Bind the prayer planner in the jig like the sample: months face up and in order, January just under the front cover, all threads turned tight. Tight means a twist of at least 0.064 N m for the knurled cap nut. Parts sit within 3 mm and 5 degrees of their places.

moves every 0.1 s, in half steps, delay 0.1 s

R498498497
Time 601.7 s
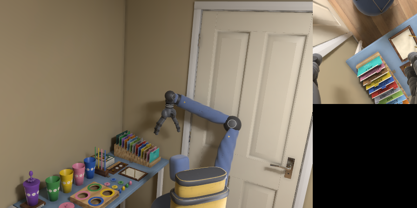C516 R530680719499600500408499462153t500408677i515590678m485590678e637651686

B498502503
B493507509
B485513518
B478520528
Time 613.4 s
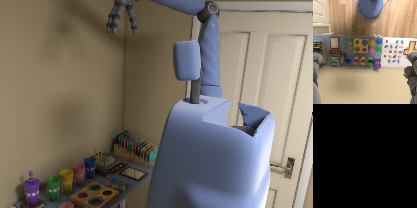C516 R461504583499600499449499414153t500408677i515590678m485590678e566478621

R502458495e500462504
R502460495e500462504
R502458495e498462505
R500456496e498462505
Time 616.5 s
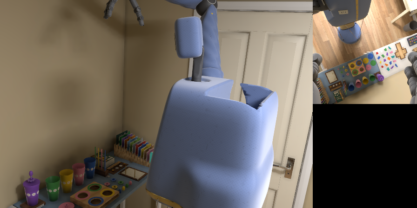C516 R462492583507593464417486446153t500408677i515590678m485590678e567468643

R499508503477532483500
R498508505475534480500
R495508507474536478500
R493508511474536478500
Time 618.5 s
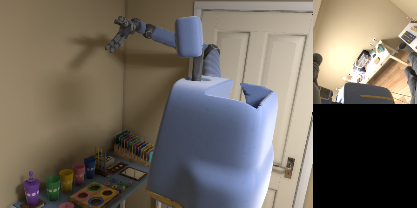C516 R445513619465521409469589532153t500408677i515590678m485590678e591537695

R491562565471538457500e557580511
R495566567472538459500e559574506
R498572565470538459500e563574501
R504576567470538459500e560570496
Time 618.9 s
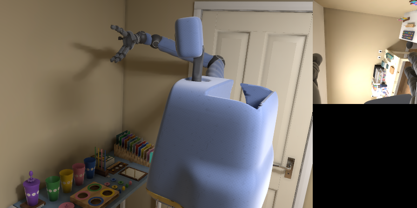C516 R442527635445514417507599512153t500408677i515590678m485590678e602553697

R510580566470536459500e561570493
R514582566471536461500e563566489
R518586564471536461500e564564487
R524588562472536463500
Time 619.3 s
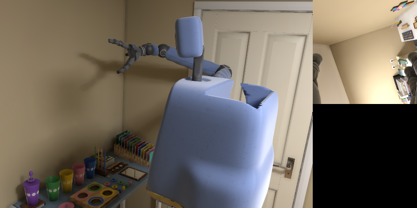C516 R444545651429515432536591482153t500408677i515590678m485590678e615568696

R530588561473536465500
R534588559473536465500
R538590554476534465500
R543588551477534467500
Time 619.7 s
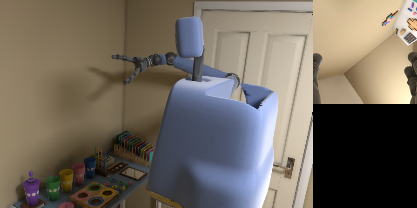C516 R449564665418521446549575454153t500408677i515590678m485590678e628579692

R548586548478534469500
R553584546479534471500
R556582542479534471500
R557578539480532472500
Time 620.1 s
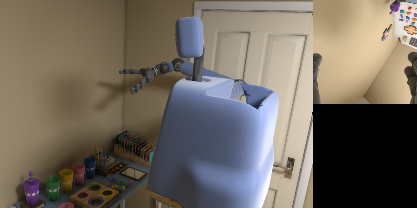C516 R460587679412533466547548426153t500408677i515590678m485590678e640588685

R559572535483530475500e548516468
R561572530484530477500e549512465
R561568527484530477500e545516465
R560560525487528477500
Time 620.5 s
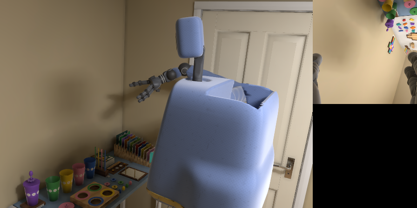C516 R473605688413545481534528410153t500408677i515590678m485590678e651593678

R560556521488526479500
R559552519489524481500
R557546518491522484500
R554542513491522484500
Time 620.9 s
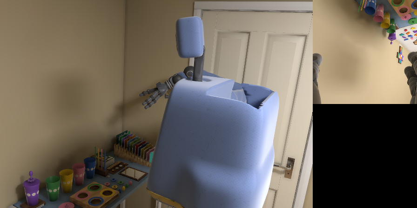C516 R487618695418556493518514403153t500408677i515590678m485590678e659596671

R552538510492520486500
R546532508493518488500
R543528508496516489500
R538524506497514490500
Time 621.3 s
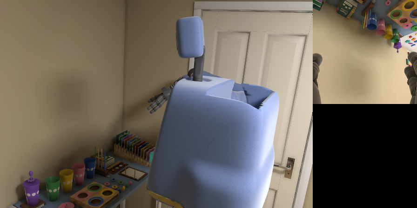C516 R498628698423564501504507400153t500408677i515590678m485590678e665597665

R534520504495512491500
R528514500496510493500
R521512500499508494500
R516508500500506496500
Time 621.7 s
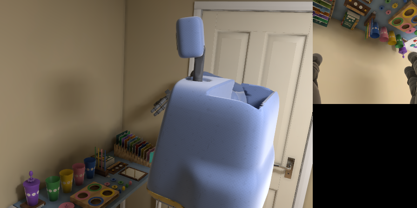C516 R505633700427568506496504400153t500408677i515590678m485590678e669597661

R511502499498504497500
hold
hold
hold
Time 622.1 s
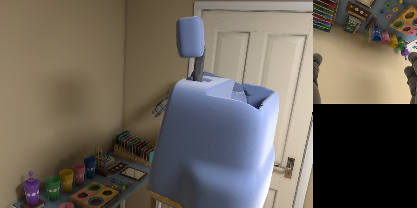C516 R509635700429570508492503400153t500408677i515590678m485590678e670597661

hold
R502496495
R501494493
hold
hold
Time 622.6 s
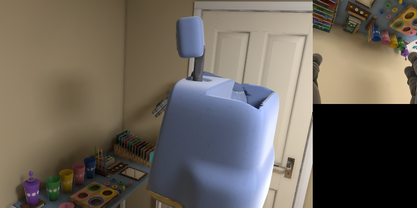C516 R509634700429570508492503400153t500408677i515590678m485590678e670597661

hold
R499498498
R495504503500502500500
R489514513497506499500
R480526525494510497500
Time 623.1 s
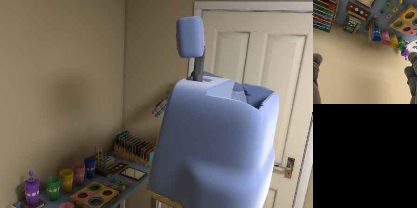C516 R508635700429570508491502400153t500408677i515590678m485590678e669597661

R472540536493512495500
R468554546493516495500
R465564552494520494500
R466576554493522492500
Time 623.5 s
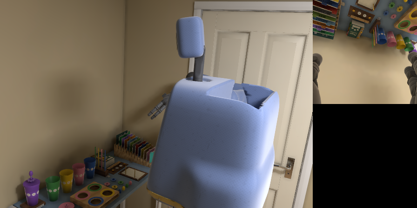C516 R502644709432573510482497402153t500408677i515590678m485590678e663593668

R467584555492524491500
R473590557492524491500
R478594554495524491500
R485594550499524489500
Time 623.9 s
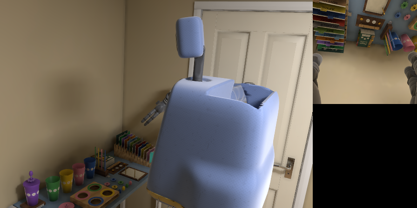C516 R495663723439578516466492406153t500408677i515590678m485590678e651589678

R488588544499522489500
R491578537500520491500
R496564530501518493500
R501550522502514495500
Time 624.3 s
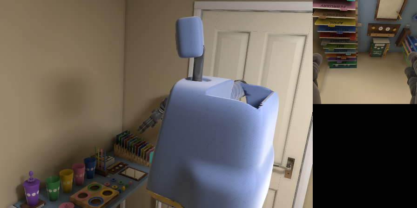C516 R492684733448583523451493413153t500408677i515590678m485590678e639587686

R502532512502508496500
R500514504
R502502499502502499500
hold
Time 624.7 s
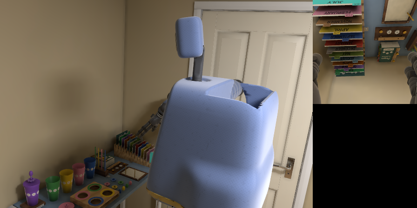C516 R492692738452584526445495417153t500408677i515590678m485590678e634588689

hold
hold
Rt500497498i500504498m500504498
Rt500488493i500512494m500512494
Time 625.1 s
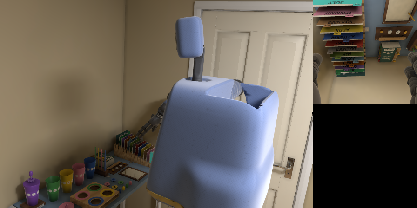C516 R492692738453584527444495417153t500408677i515590678m485590678e634588689

Rt500480486i500521487m500521487
Rt500477483i500523485m500523485
Rt500483487i500517488m500517488
Rt500492493i500509493m500509493
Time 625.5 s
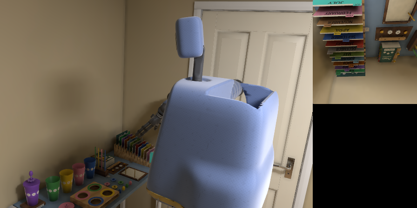C516 R492692738453584527444495417153t500389664i515609667m485609667e634588689

Rt500498497
hold
R499496498t500504504i500498501m500498501
R493498508t500512510i500488507m500488507
R484500525t500512510i500487508m500487508
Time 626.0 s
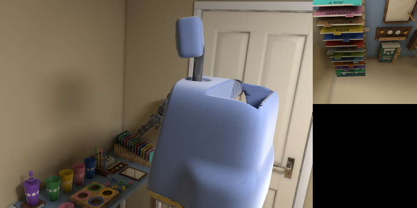C516 R492692738453584527444495417153t500382657i515618660m485618660e634588689

R472520548t500513510i500489508m500489508
R462544570t500511508i500488509m500488509
R454562581t500511507i500488508m500488508
R453572584t500504502i500495502m500495502e404506538
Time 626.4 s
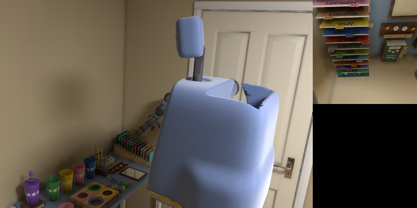C516 R487696746453584527444495417153t500396669i515605669m485605669e625588693

R458572579t500499500i500497502m500497502e404506534
R463564569503500501500t500501501i500497502m500497502e412516527
R476554546t500503502e432520518
R485538527t500509504i500493503m500493503e447514512
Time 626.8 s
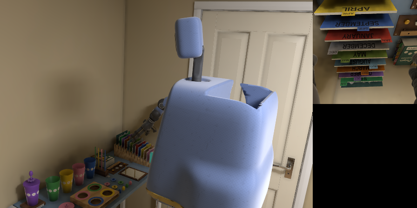C516 R477714766453584526445495417153t500401673i515596675m485596675e605590700

R494518513t500501501i500499501m500499501
Rt500503501i500496501m500496501
Rt500498499i500502499m500502499
hold
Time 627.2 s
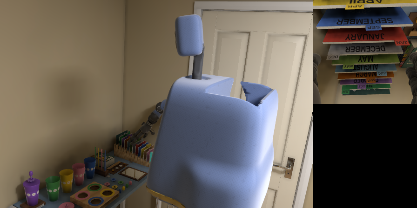C516 R474720771453584526445495417153t500406676i515592677m485592677e599592702

hold
hold
R495514498
R489530501
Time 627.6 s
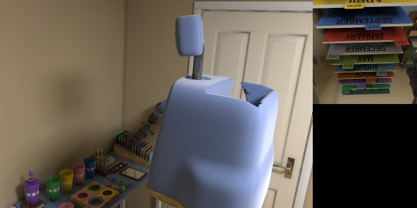C516 R474721771453584527445495417153t500405675i515593676m485593676e599592702

R488536502
R489532501
R494522501
R499514498
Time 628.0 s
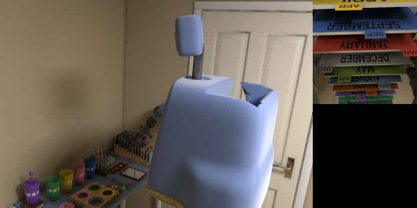C516 R471729772453584527445495417153t500405675i515593676m485593676e593595703

R502504496
hold
R501496497
hold
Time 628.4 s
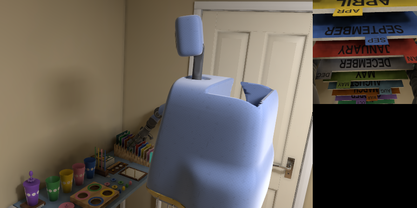C516 R472730772453584527445495417153t500405675i515593676m485593676e592596703

hold
hold
Rt500503500i500495501
hold
Rt500503500i500495501
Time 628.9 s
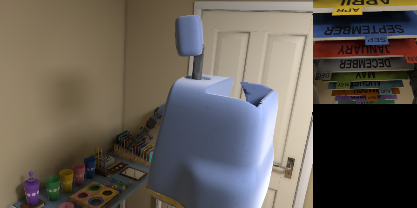C516 R471731772453584527445495417153t500405675i515593676m485593676e592596703

Rt500503500i500494501
Rt500504501i500494501
Rt500505501i500494500
Ri500495500
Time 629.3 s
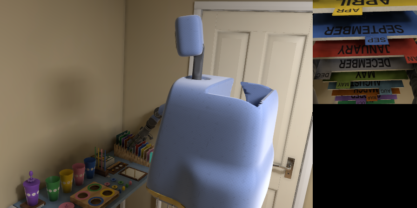C516 R471731772453584527445495417153t500411675i515584678m485593676e592596703

Rt500501499i500494500
Ri500492501
Ri500490501
Rt500503500i500488501
Rt500507501i500487501
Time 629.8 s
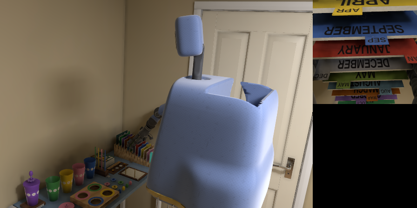C516 R471731772453584527444495417152t500411674i515577678m485593676e592596703

hold
hold
Rt500513505i500493501
R501494497t500521507i500489502
Rt500524507i500485502
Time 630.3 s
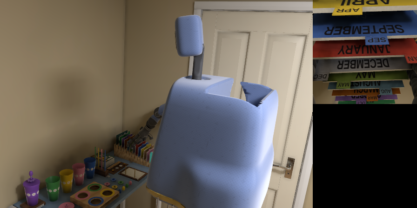C516 R471731772453584527444495417148t500414675i515576677m485593676e592596703

Rt500525506i500480503
Ri500480503
Rt500521505
R499484494
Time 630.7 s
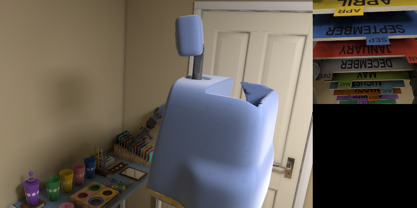C516 R472731772453584528443496418145t500420677i515581676m485594676e592596703

R499466494
R498438497
R499410498e521472497
R500388496e528468496
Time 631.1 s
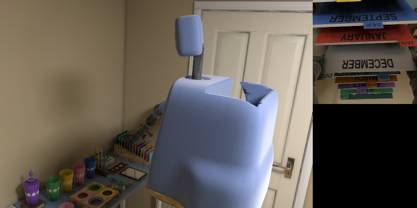C516 R471722772453584528443496418144t500422678i515583675m485594676e595594702

R501376493497500499500e528466496
R498394485486512496500e504470500
R499428473469526490500
R496462461460536486500
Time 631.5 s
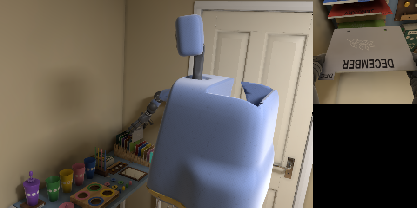C516 R471698770455586525438491422143t500423679i515583675m485594676e602586701

R498484453456540484500
R502496443454540485500
R506506434454540485500
R509516431456540484500
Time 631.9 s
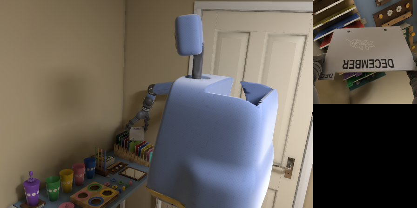C516 R471696761467594509420477445143t500423679i515583675m485594676e593584703

R509526426456540484500
R508536424454540485500e449516504
R508544422454540485500
R508548424455540486500
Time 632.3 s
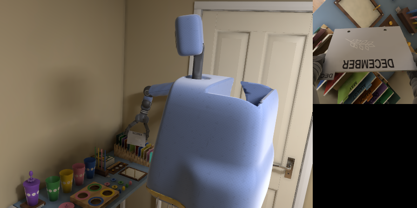C516 R473703743477596482404474485143t500423679i515583675m485594676e585586704

R510556425455540486500
R511560427455540486500
R511564430457540485500
R510566437455540486500
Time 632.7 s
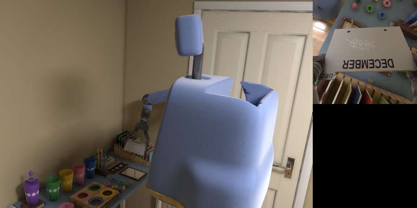C516 R475716726477588459404486522143t500423679i515583675m485594676e580594705

R511568446456540488500
R510572453462536489500e480560493
R510574460470528492500
R507564471481518495500
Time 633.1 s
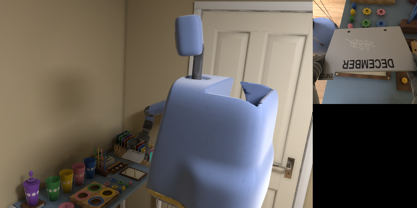C516 R476732715471575441413505549143t500423679i515583675m485594676e577606703

R504548482
R501528490
R502510495
hold
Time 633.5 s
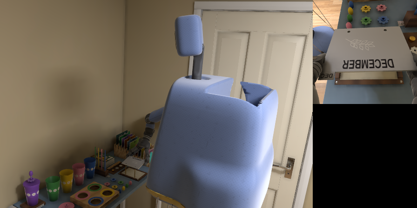C516 R477741712469572438416510554143t500423679i515583675m485594676e575613702

hold
R502500496
R502506495
R499510494500502500500
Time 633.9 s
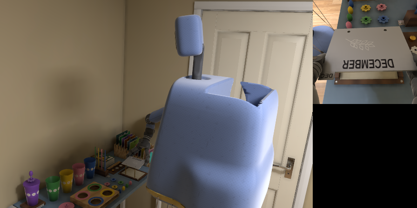C516 R477742712469572438416509554143t500423679i515583675m485594676e575614702

R498508492
hold
hold
hold
R501500497
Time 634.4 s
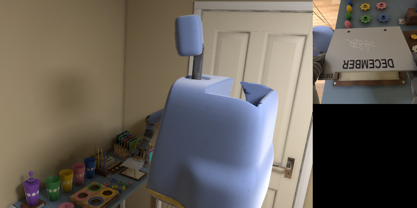C516 R477744711468572438417510554143t500423679i515583675m485594676e575615702

R501504497
R500508496498500501500
R500512496
R500514496503500498500
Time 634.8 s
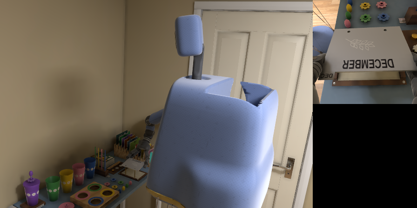C516 R476745711468572438417510554143t500423679i515583675m485594676e574616702

R502516495505500497500
R502518495507500496500
R501518497507500496500
R501510497
